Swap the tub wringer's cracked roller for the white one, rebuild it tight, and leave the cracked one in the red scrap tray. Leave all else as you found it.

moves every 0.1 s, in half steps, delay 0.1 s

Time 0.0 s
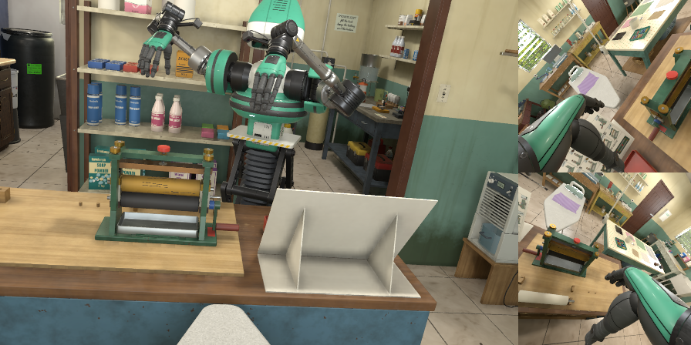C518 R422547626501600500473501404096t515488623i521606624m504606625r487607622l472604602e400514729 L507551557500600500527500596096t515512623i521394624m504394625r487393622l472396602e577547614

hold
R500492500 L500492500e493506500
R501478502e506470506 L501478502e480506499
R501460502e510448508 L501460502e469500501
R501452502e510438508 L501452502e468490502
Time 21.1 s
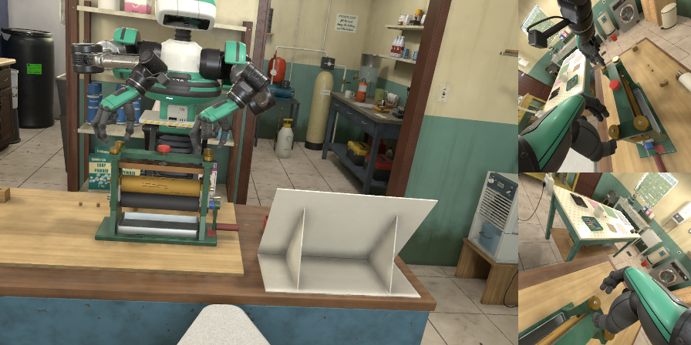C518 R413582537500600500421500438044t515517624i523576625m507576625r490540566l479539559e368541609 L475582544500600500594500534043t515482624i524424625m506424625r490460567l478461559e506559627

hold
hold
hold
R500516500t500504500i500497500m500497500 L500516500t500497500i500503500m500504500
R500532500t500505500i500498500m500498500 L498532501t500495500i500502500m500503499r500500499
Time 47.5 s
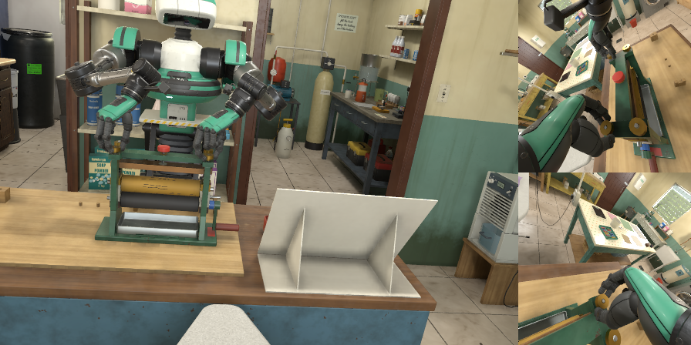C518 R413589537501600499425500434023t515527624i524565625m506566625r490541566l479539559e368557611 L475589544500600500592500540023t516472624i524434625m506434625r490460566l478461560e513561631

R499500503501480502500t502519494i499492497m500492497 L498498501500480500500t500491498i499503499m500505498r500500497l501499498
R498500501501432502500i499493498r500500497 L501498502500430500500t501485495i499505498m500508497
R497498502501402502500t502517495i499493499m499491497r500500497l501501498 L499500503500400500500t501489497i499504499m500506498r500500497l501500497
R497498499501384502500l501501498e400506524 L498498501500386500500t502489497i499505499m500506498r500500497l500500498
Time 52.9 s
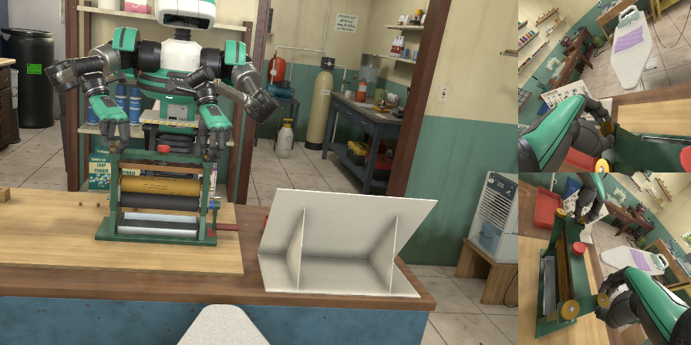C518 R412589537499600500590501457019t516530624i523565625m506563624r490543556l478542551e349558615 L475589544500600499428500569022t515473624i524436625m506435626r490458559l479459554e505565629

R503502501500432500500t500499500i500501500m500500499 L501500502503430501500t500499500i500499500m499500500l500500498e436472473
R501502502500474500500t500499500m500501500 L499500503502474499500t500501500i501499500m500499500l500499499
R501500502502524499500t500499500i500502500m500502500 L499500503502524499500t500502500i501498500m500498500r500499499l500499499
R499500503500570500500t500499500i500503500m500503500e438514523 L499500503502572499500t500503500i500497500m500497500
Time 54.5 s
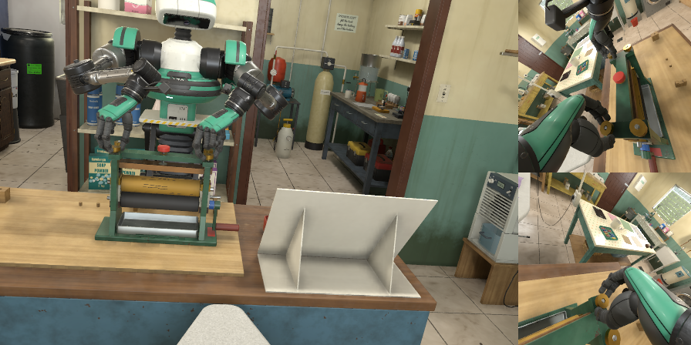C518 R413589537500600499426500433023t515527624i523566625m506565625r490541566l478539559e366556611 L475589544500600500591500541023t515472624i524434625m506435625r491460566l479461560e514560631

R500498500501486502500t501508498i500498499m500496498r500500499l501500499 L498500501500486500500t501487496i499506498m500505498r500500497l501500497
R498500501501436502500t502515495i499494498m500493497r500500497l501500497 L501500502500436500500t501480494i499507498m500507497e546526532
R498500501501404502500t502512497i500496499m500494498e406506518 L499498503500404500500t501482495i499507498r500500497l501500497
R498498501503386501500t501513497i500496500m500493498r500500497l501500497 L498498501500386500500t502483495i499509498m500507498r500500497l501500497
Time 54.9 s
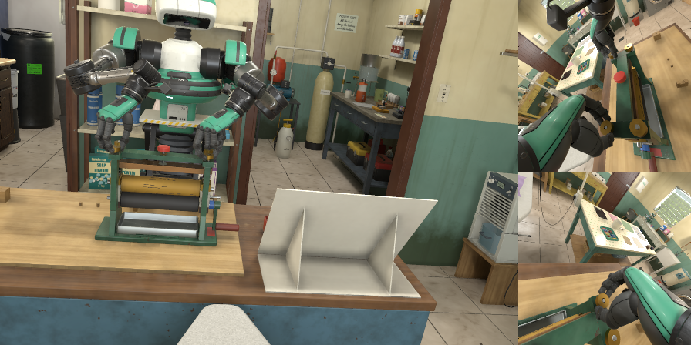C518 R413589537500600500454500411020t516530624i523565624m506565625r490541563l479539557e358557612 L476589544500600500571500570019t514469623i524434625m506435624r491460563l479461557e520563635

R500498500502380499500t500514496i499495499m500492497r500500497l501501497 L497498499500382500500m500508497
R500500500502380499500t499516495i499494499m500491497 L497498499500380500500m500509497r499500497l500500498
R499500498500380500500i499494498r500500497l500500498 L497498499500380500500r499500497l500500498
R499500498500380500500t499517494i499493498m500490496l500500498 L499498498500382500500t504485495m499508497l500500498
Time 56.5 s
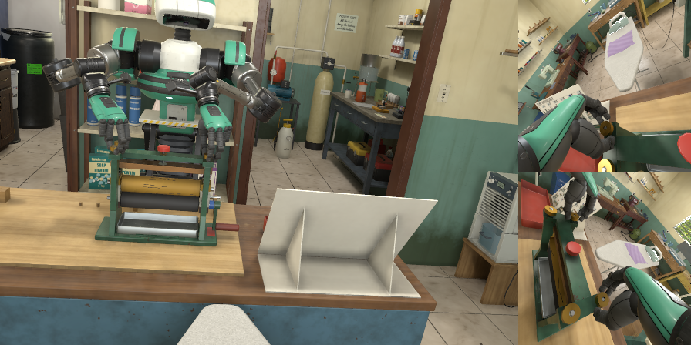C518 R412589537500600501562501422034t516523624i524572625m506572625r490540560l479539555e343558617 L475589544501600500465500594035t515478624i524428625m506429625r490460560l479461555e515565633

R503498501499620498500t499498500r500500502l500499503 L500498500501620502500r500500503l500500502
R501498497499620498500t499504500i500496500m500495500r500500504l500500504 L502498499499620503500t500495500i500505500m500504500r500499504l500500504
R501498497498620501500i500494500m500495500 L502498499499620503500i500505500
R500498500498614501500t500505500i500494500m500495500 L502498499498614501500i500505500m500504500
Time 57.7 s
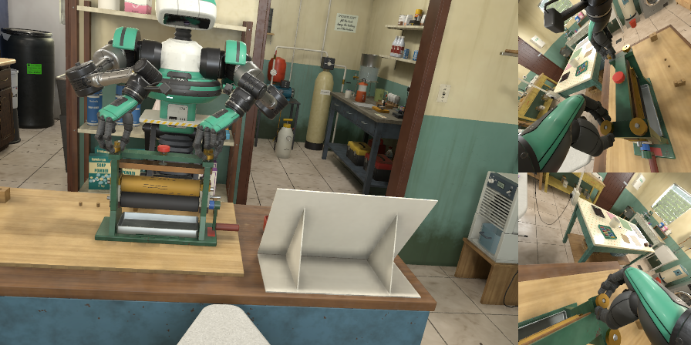C518 R413589537500600500450500413020t515529624i523563625m506564624r491540562l479539556e360558612 L476589544500600500574499568020t515470624i524436625m507435625r491459563l479461557e519562635

R498500501503380501500t501516496i499493498l500500498 L497498499500382500500t502483495
R498500501503380501500t500516495r499500497l500500498 L497498499500380500500r499500497l500500498
R498500501502378499500t500517495i499492498m499492498l500500498 L500498500500380500500i498509498m500509497l500500498
R497500499500380500500t500515496m499493498r500501497l500501498 L500498500500382500500t503485495i498508498m500508497r500500497l500500498
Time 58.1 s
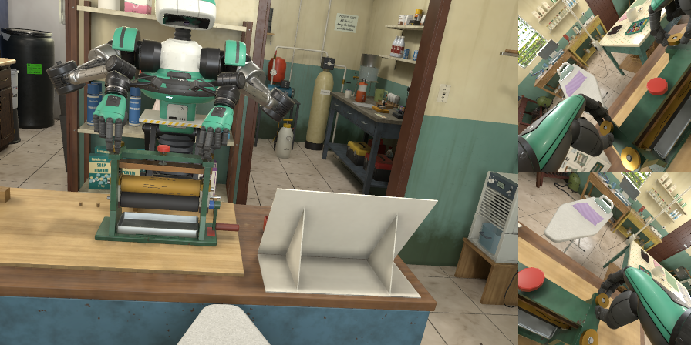C518 R413589537499600501529501404019t515530624i524563625m506564625r490540559l479540553e345560617 L475589544500600500501500600019t515470624i524437625m506435625r490460560l479461554e521564637

R497502499499382498500t500513496i499493498m500493498r500501498l500501498 L500498500500384500500t503486496i498507498m500507497l500499498
R499502498500390500500t499510497i499495498m500495498 L500500500500390500500t502489497i499506498m500506498r500499498
R499502498502400499500t499509498i499496499m500496499r500501499l500501499 L500500500502400499500t501490497l500499499
R499502498502414499500t499506499i500497500m500498500 L500500500502414499500t501494499i499504499m500503499e426478465
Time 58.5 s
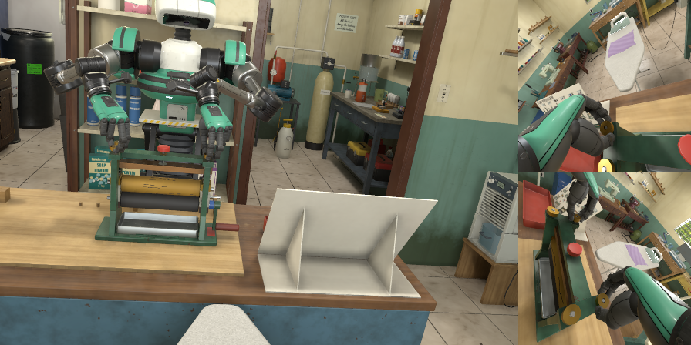C518 R413589537499600500590501457020t516528624i524563625m506564625r490541557l478541551e348559615 L475589544500600499428500569020t516471624i524436625m506435625r490459557l479459552e508563630

R500502500502424499500t500501500i500499500m500499500r500500501l500500501 L500500500502424499500t500499500i500501500m500501500r500501501
R500502500500438500500t500500499i500501500m500501500r500499501l500499501 L501500502502440499500t500500499i500499500m500499500l500501501
R500502500500464500500t500499500i500501500m500502500 L501500502502466499500t500500499i500498500m500498500
Rt499499500i500502500m500503500 Lt500501500i500498500m500498500
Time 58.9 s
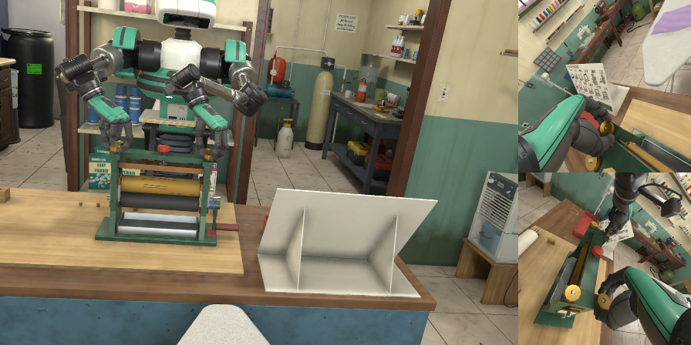C518 R412589537500600500599500489023t516527624i524565625m506565625r490540558l478541552e357555612 L475589544500600500409500541023t515473624i524435625m506434625r490460558l478460553e497560625

Rt499498500i500502500m500503500 Lt500502500i500497500m500497500
Rt499494500i500508500m500506500r500500502l501500502 Lt500506500i500493500m500494500r500500502l501500502
Ri500507500l500500502 Lt500506500r500500504
Rm500504500r500501504l501499505 Lr500501503l500500504
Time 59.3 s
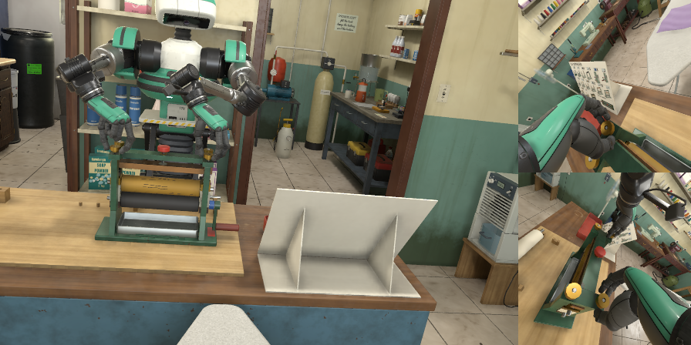C518 R412589537500600500599500490034t515522624i524572625m506571625r490540559l478540554e358555612 L475589544500600500409501541034t515478624i524429625m506428625r490460560l479460554e497560625

Rr500500504l500499504 Lr500500502
Rl500499504 L500502500r500500502l500500503
Rr500500502 Lr500500502
Rr500500502 Lr500500502l500500502
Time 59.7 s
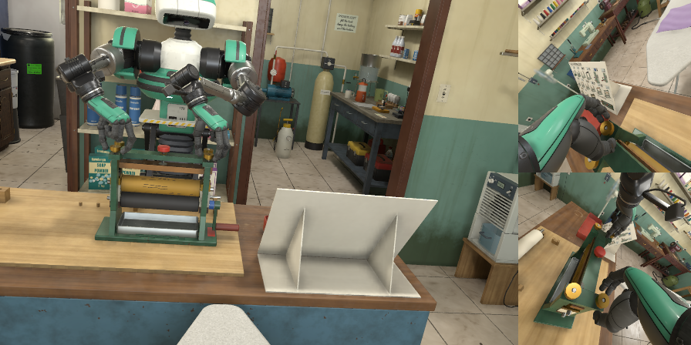C518 R412589537500600500599500490037t515521624i524573625m506573625r490540563l478539559e358554612 L475589544500600500409500541037t515480624i524427625m506427625r490460563l478460558e497560625

Rl501500501 Lr500500502
Rr500500502
L500498500500502500500l501501501
R500500500500520500500 L500498500500520500500
R500500500500546500500 L500500500500546500500
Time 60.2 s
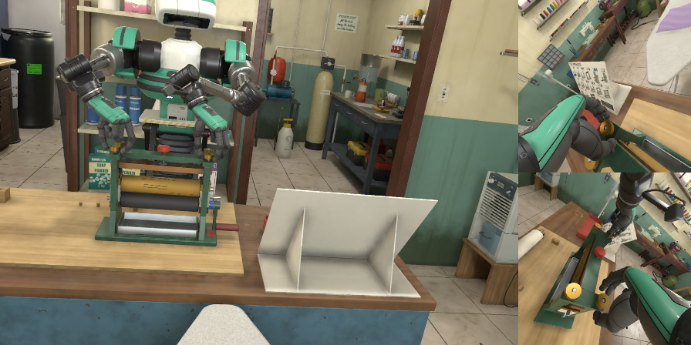C518 R413589537500600500599500486037t515520624i524573625m506573625r491540566l479539560e357555612 L475589544500600500411500545037t515480624i524427625m506427625r490460565l479461560e498560625

R499500503499576498500e430524525 L501500502500576500500r500499501
R499498503499598498500 L499500503500598500500
R501498504499610498500 L501498504500610500500e591512542
R504496502499612498500 L502498503501612502500
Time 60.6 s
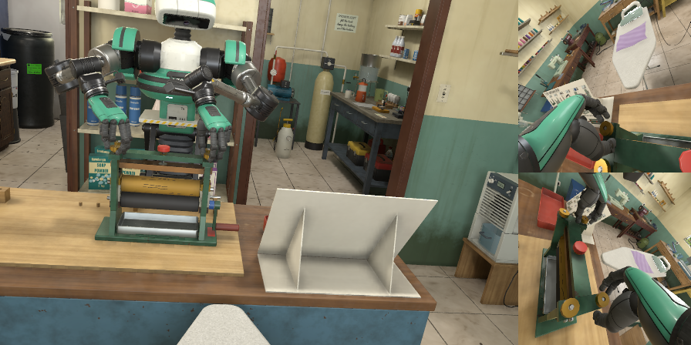C518 R412589537499600501572501431037t515520624i524573625m506573625r491540566l479539560e344559617 L475589544501600500453500588037t515480624i524427625m506427625r490460566l479461560e513564632

R504498499499614498500 L503498501499614503500
R503498498499618498500i500499500 L502500499499618503500
R502498499499620498500t500505500i500495500m500495500e549492479 L502498499499620503500t500496500i500505500m500504500
R500498500499620498500 L502498499499618503500
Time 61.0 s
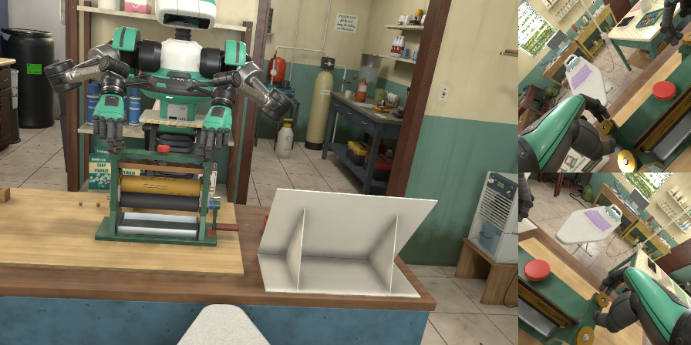C518 R413589537501600500491500400032t515523624i524570625m506570625r491540566l479539560e348558616 L475589544501600501540499592033t515478624i524430625m506430625r490460566l479461560e522564637

R500498500498610501500i500495500m500495500 L501498497498610504500i500505500m500504500
R500500500501598502500t500504500i500495500m500495500 L499498498498596504500t500497500i500505500m500504500
R500500500501584502500 L499498498498582501500m500504500
R498500501501574502500t500504500 L500498500500572500500t500497500m500504500
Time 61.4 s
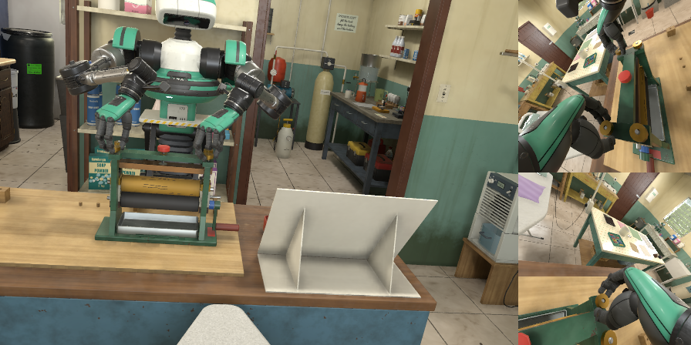C518 R413589537501600499438500422023t515526624i524565626m506565625r491540566l479539560e363557611 L476589544500600500583500555026t515475624i524434626m506434625r490460566l479461560e517560633

R499500503501536502500t500501500 L498500501500536500500t500497501i499500500
R499500503501486502500t501509498i499496499m500496499r500500499l500500499e486496500 L498498501500486500500t500497500i500499500m500499500
R499498503503436501500t502516495i498492497m500493497r500500497l500500497 L501498502500436500500t500499500i500501500m500501500
R499498503503404501500t503519494i498490497m500492496 L499498503500404500500t500492498i500506499m500505499r500500498l500499498
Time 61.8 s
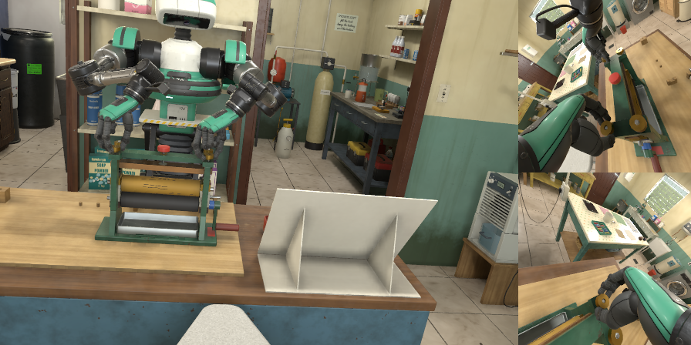C518 R413589537500600500446500416020t515529624i523564625m506563625r491540564l479539558e363556611 L476589544500600500577500563023t515472624i524434626m506435625r490460566l479461560e517560633

R498496501503386501500t502518494r499500497l501500497 L499496503500386500500t501485495i499510497m500508497r500500497l500500497
R498496501501380502500t501518495i499489497m500491497r499500497e410504527 L497496502500382500500t502482494i498511496m499509496
R500496500500380500500r500500497l501501498 L498496501500380500500i498510497r500500497l501500497
R500496500500380500500r500500497l500500498 L498494501498380501500t504482495i498511497m499510496r500500497e478494481
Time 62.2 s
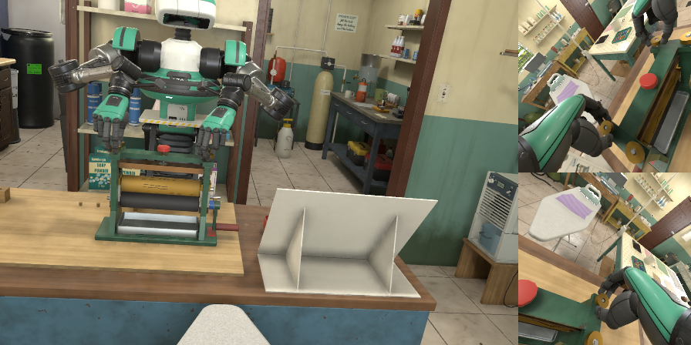C518 R413589537499600501524501403019t515529624i524563625m506563625r490540560l479540555e346558616 L475589544500600501508499600019t513470623i524436625m506437625r491460562l479461556e522564637

R498496501502382499500 L500494500500382500500l501499498
R498496501502384499500t500516495i498491497m500493497r500501497l500500498 L500494500500384500500r499500497l500500498
R498496501502392499500t499513497i499493498m500494498l500501498 L500494500502390499500
R500496500501404497500t499511497i499493498m500495498 L498494501501402497500t504484495i498510497m500507497r500499497l500500498
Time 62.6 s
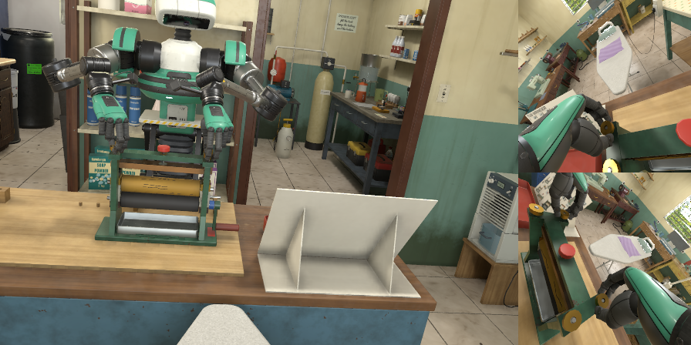C518 R413589537499600500585501447019t515529624i524564625m506563625r490541557l479540552e345558616 L476589544499600500436499577019t514471624i524437625m505438624r490460559l479461554e512562631

R500498500501416497500t499506499i499496499m500497499 L498494501501416497500t502492498i499505499m500503499r500500499l500500499
R498498501502426499500t500501500i499500500m500499500r500499501l500499501 L498496501501426497500t500499500i500499500m500499500r500500501l500500501
R499498503t500499500i500501500m500501500 L498496501502460499500t500501500m500499500
R501498502500508500500i500501500m500501500 L498496501502510499500t500501500i500498500m500499500l501500501e507494500
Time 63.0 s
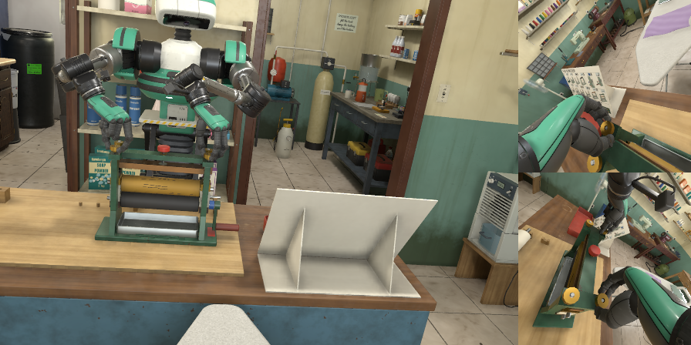C518 R413588537500600500599500483022t515527625i524566626m506564625r490540558l478539553e355555612 L475589544500600500412500547022t513473624i524435626m505436625r490460560l479461554e499560626

R501498502500558500500t500498500i500501500m500502500 L501498502500558500500t501502500i500498500m500499500r500500501
R499498503499592498500t500498500i500502500m500503500 L501498504500590500500t501502500i500497500m500498500
R501500504499608498500t500493500i500507500m500508500r500500503l501500502e439506524 L501500504500608500500t501506500i500493500m500492500r500500502l500500502
R502502503499612498500t500495500r500500504 L501502502500614500500m501491500r500500503
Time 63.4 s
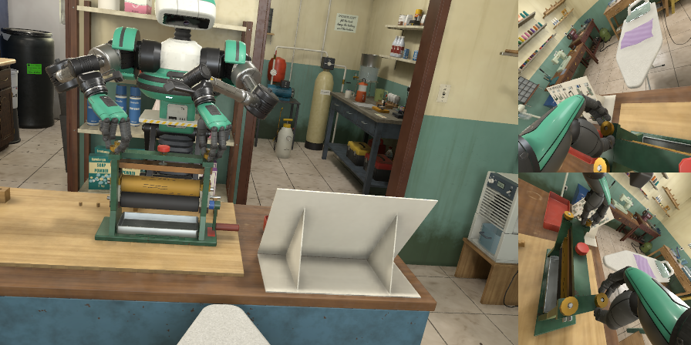C518 R412589537499600500570501428032t515522625i524570626m506570625r490540560l479539554e344558617 L475588544500600500456500590033t515477624i524429626m505430625r490460561l479461555e512562631

R503500501499614498500r500499503l500501504 L503504501500616500500r500499503e571504541
R503500498499616498500r500500502l500500503 L502502499498616501500m501498500r500500502l500500502
R503500498499618498500t500505500i500495500m500495500r500501504l500500504 L502500499499618503500t500495500i500505500m500505500r500500503l500500503
R502500499499620498500t500507499i499496499m500497499 L500502500499620503500m500505500
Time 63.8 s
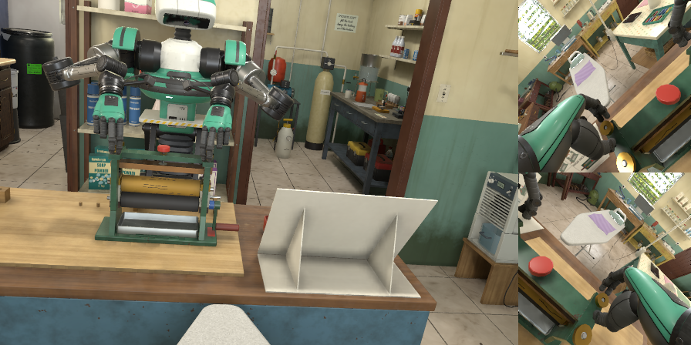C518 R413589537500600500508500400034t515522625i524572626m506571626r491540563l479539558e346557616 L475589544501600501524499597036t515478624i524428626m506427625r490460564l479461558e523563637

R500500500500616500500t500502500i500498500m500499500 L502500499499614503500t500495500i500506500m500505500
R500498500500602500500t500504500i500495500m500495500 L499498498498600501500t500496500i500506500m500505500
R500498500501588502500i500496500m500496500 L499498498498586501500t500496500m500505500
R499500503501576502500t500504500i500495500m500495500e575482486 L500498500501576502500t500496500i500501499m500504500
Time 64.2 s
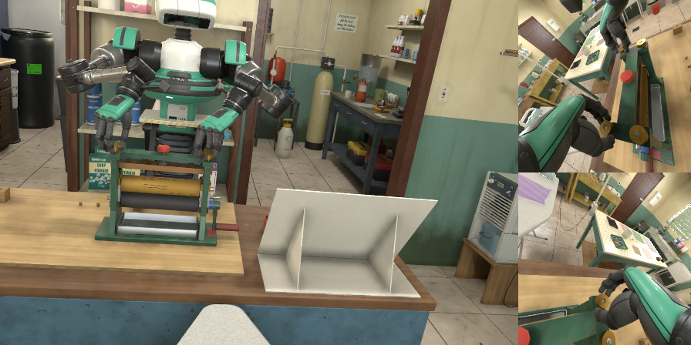C518 R413589537501600499441500419024t515527625i524566625m506566625r491541566l479539559e362556611 L475589544501600500581500559023t515473624i524435626m506434625r490460566l479461559e518560634

R499500503501552502500t500505498i500498499m500499499 L500500500501550502500t500495499i499504499m500502499
R499500503501502502500t501512497i499495499m500495498r499500497l500500498 L500498500500502500500t500488496i499507498m500504498r500500497l500500498
R500498500503450501500t502519494i498492497m499492496 L500498500499450498500t500481493i498510497m500507496l501500497
R498498501503410501500t503517495r500500497l501500497 L498498501500410500500t500482494r500500497
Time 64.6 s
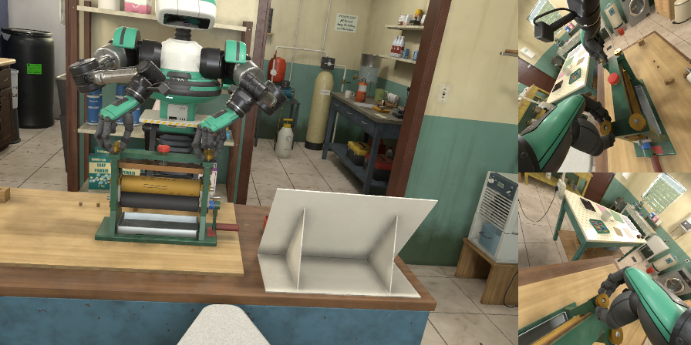C518 R413589537500600500442500419019t516530624i523563625m506565625r490540563l478539558e364555611 L476589544501600500581499559019t515470624i524437625m507435624r490460563l479461557e517559633

R498496501501390502500t502518494i499491497m500491496r500500497 L498496501500390500500t501482494i498511497m499509497r500500497l501499498
R498496501500382500500t501518494m500491497l501501498 L500496500498382501500l500500498
R498496501500380500500t499518494r500500497l500500498e420502528 L500494500498380501500r500500497l500500498e511498505
R500494500500380500500l500500498 L500494500500380500500r500500497l500500498
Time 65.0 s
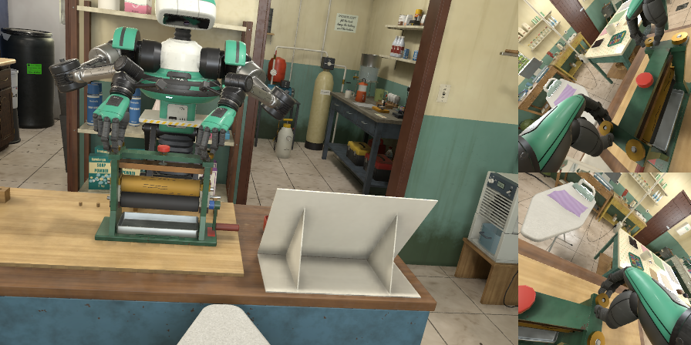C518 R412589537499600500518501402019t516530624i524564625m506565625r490540560l479540555e347557615 L475588544500600500514500599019t515470624i524437625m506435625r491460560l479460554e524562638

R500494500500380500500r500501497l500500498 L500494500500382500500t501484495i499510497m500508497l500499498
R499496498502382499500 L500496500500384500500i499509497r500499497l500499498
R498498497502388499500t500517495r500501498l500501498 L500498500500388500500t501485496l500499498
R499498498501400497500 L500498500502400499500t501486496m500507497
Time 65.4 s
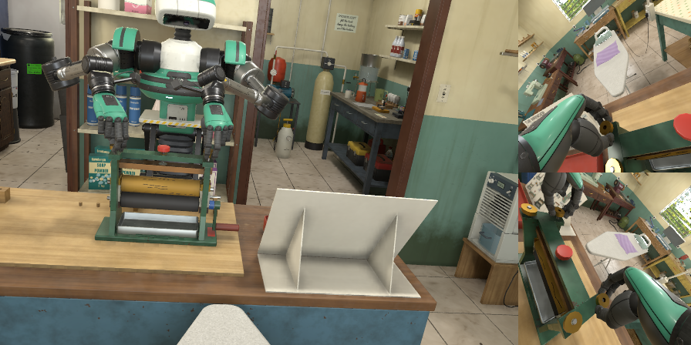C518 R412588537499600500582501443019t515530624i524563625m506565625r490541557l478541552e344557616 L475588544499600499440500580019t515471624i524438625m506436625r491459557l478459552e513562631

R500496500501414497500 L500500500502412499500i498508498r499499499l500499499e422480463
R500496500502424499500r500501499l500501499 L500498500502424499500t501486496i498507498m500506498
R503494501500438500500 L501498502502438499500t501483495i498509497m500507497r499498499
R503494501500464500500 L499496503502464499500t502481494m500508497
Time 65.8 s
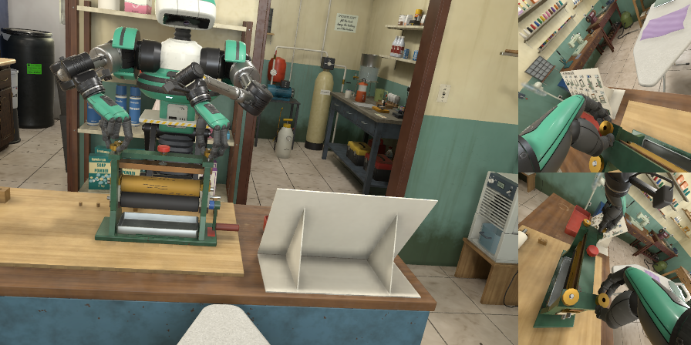C518 R412588537500600500599500484019t515530624i524563625m506565625r490542556l478542551e355554612 L475587544500600499411500546019t515471624i524438625m506436625r490458556l478458551e499558625

R501492502500486500500 L501494502
R501490502 L501490502
R501486502 L501488502
R501486502 L499486503
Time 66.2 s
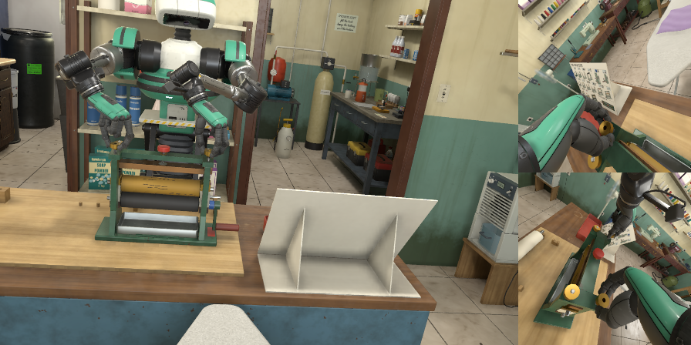C518 R412586537500600500599500490019t515530624i524563625m506565625r490542556l478542551e357552611 L475586544501600500409501541019t515471624i524438625m507436625r490457556l478458551e497557625

R500488500 L501488502
R500492500
hold
hold
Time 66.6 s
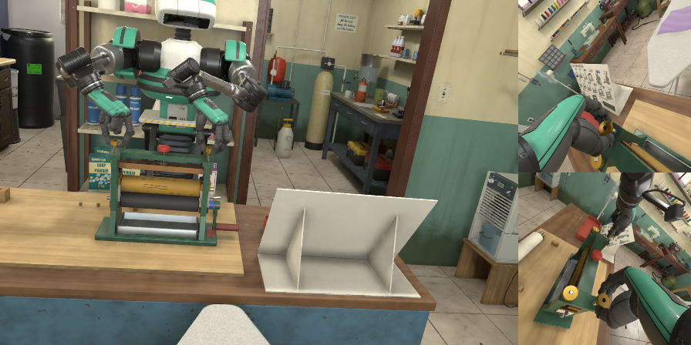C518 R412585537500600500599500490019t515530624i524563625m506565625r490542556l478542551e357552611 L476585544500600500409500541019t515471624i524438625m507436625r490457556l478458551e497556624

R498484504 L496482505500502500500e509484499
R491470508500504500500 L493466514500508500500t501483495e523476502
R475470520500516500500t500516495i499492498r499501500 L484468533500520500500t501484495i499508497m499507497e540488509
R459484532500526500500 L475486553501532502500t501485496i499507498
R449496542500534500500t500515495i499493498 L470498563501540502500m500506498
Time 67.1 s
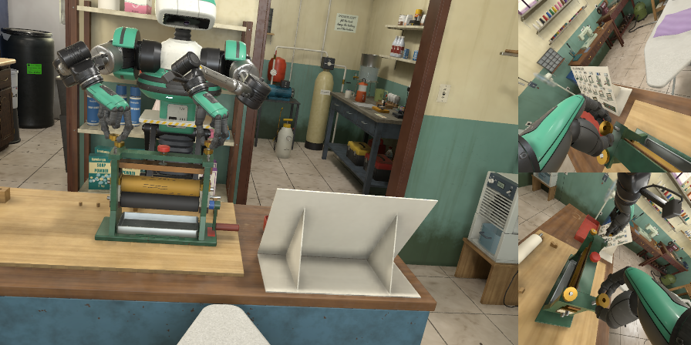C518 R408580540500600500598501480019t515530624i524563625m506565625r490543556l478542551e349553614 L473580550500600500414500552019t514471624i524438625m506436625r490457556l478458551e504554626

R444500545499534498500m500492497 L469498565500542500500t502485496
R444502545501534497500e411512550 L468498563500540500500
R445502544502534499500 L468500563501540502500t502486496
R449504542502534499500 L469500562503540501500t502487496i499507498e543498521
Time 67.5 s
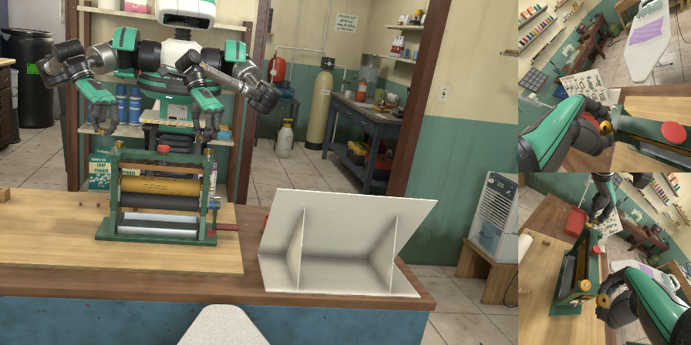C518 R399580548500600500592500460019t514530624i524563625m506565625r490543556l478542551e331556624 L467580561500600499429501571019t515470624i524437625m506435625r490457556l478458551e513559630

R452510540500534500500 L472500562502542499500t501488497e542488520
R455522537500530500500 L471500561500542500500e541492521
R461540536502524499500 L470506559501540502500i499506498m499506498
R471564532502514499500 L470516552501538502500t501488497
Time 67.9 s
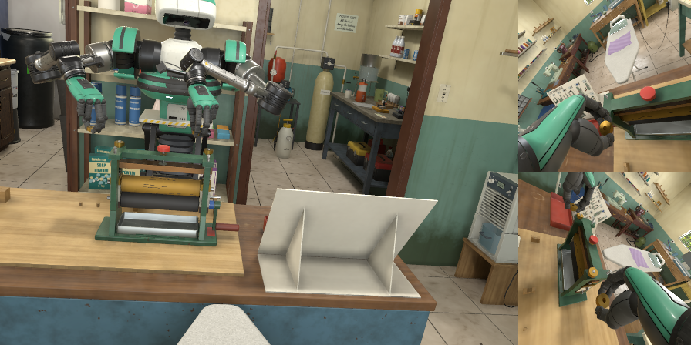C518 R389584556500600500581500441019t514530624i524563625m506565625r490543556l478542551e319556634 L461580573500600499452501588019t515471624i524438625m506435625r490457556l478458551e521559635

R482582527 L470530542503534501500
R490594521 L470560527502522499500t502489497m500505498
R493596519 L468588514t502488497
R493598519 L468606502501502502500
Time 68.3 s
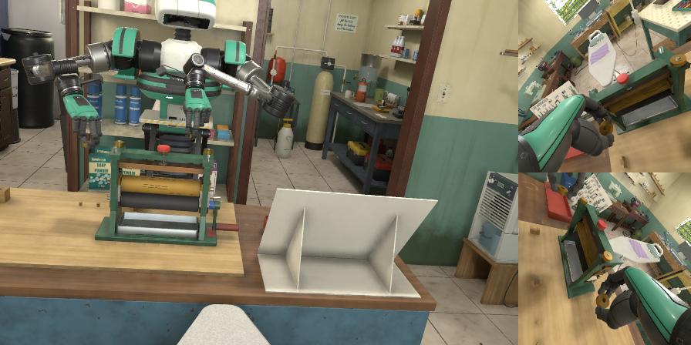C518 R386600561500600500578500438019t514530624i524563625m506565625r490543556l478542551e315560641 L455589580501600500470500595019t515471624i524438625m506435625r490457556l478458551e523564638

R493598519t501512497i498494498m501493497 L468610495m500506498e484540508
R493596519t501510498i499496499m501494498 L471612493t501487497e481538508
R493596519 L473610492
R495594518i499496499 L473610492
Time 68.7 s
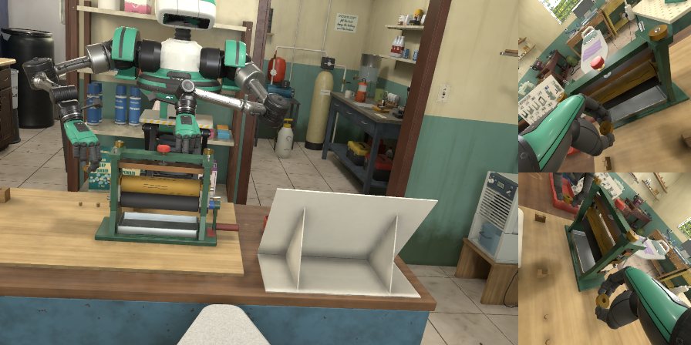C518 R384619565500600501578500438020t514529624i524563625m507565625r490543556l478542551e314564645 L449611579500600501471499596019t515471624i524437625m506435625r490457556l478458551e518572639

R497588517t501511497 L474608491
R497578514t501512497i499495499 L478602493t501489497m500505498
R497572509 L482594495t501490497i499505499
R499562506t501513496i499494498m499493497e509516499 L488582496t501491497m500504498
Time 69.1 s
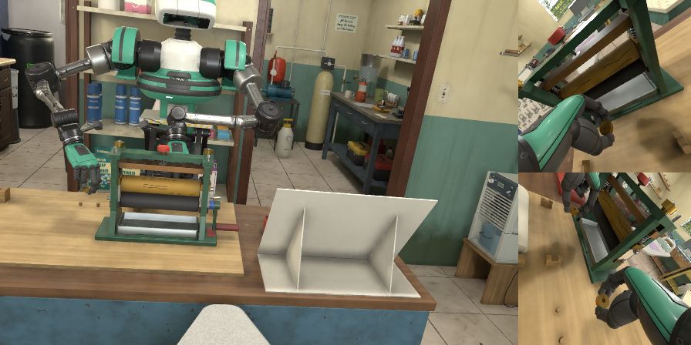C518 R384637568500600501578500438020t514529624i524563625m507565625r490543556l478542551e316569646 L444632578500600501471499596019t515471624i524437625m506435625r490457556l478458551e512580641

R501556504 L493572497
R500544500 L496560498
R499538503500498500500t501515496i499494498m500492497 L499550498t501487497i499507498m500506498
R500528500i499493498 L500538500t502484496i498508498m500507498
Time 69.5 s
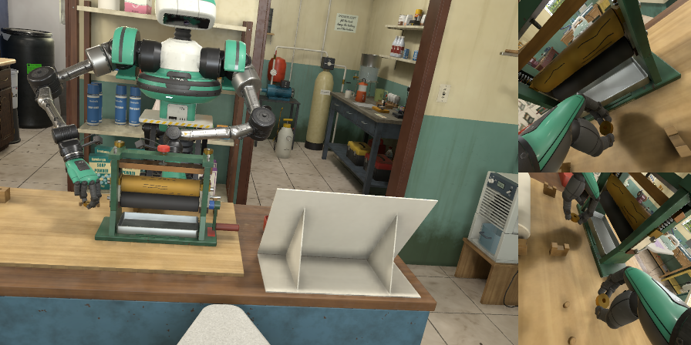C518 R383648568500600501578500438019t514529624i523563625m506565625r490543556l478542551e318573646 L443646577500600501471499596020t515471624i524437626m506435625r490457556l478458551e509585643

R500522500498500501500t501512497i499495499m500494498 L501528502t501488497i499506498m500505498
R500514500t500504499i500498499m500498499 L500516500t500496499i500502499m500502499
R501510502t500499500i500501500m500501500 L500510500t500501500i500499500m500499500
Rt500499500i500501500m500501500 Lt500502500i500499500m500499500
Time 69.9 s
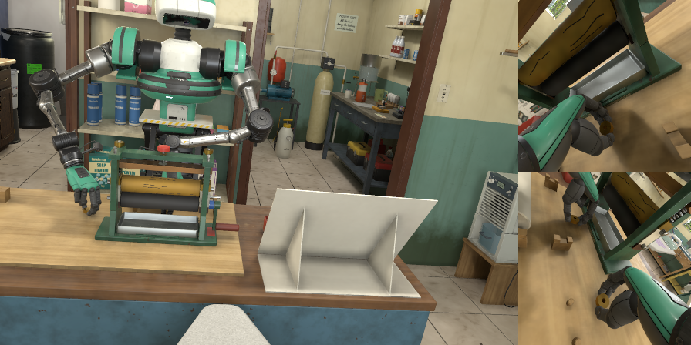C518 R383652568500600500578500438021t514529624i524563625m506565625r490543556l478542551e319574646 L443652577500600500471500596020t515471624i525437625m506435625r490457556l478458551e508586643

Rt500498500i500502500m500502500 Lt500502500i500498500m500498500
Rt500498500i500503500m500502500 Lt500502500i500497500m500498500
Rt501493500i500506500m500506500r500499501l500499501 Lt500505500i500493500m500495500r500501501l500501501
Rt501488500i500509500m500508500r500500503l500500503 Lt500508500i500490500m500492500r500501502l500500503
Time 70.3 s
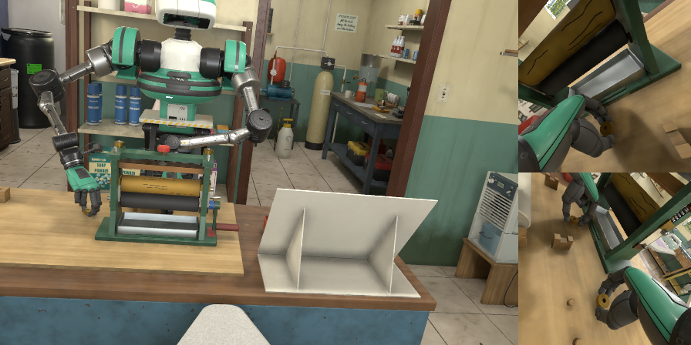C518 R384652568500600500578500438027t514526624i524567625m506569625r490543556l478542551e319574646 L443652577500600500471500596028t515475624i524432626m506431625r490457556l478458551e508587644

Rt501488500i500508500r500500504l501498505 Li499492500r500502506l500501504
Rt501490500i500507500r500499503l501499503 Lr500501504l501503504
Rm500500501r501497504l501498504 Lt501500500i500501500m500501500r500501507l501502505
R499490498m500500501r500498504 L500488500t500501500i500500499m500500501
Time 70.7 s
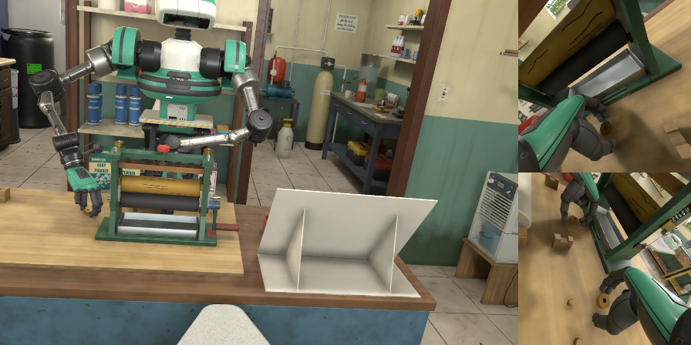C518 R383652568500600500578500438046t515514624i524576625m506575625r490541561l478540556e319574646 L443652577500600500471500596041t515481624i524425626m506425625r490459562l478461557e508587644

R499472498t500503501m500499500r500499505l500499503 L500468500i500500499m500499500r500501503
R499450498t500512499i500496500m500496498r500500501l500500501 L500444500t500501500i500499500m500499500r500500501l501500501e515480490
R502432499t501519498i499492500m500493498r500501498l501501498 L501426502r500500501e517474486
R501418497t500501500i500499500m500502500r500500501l501500501 L507410503l500500501e520470487
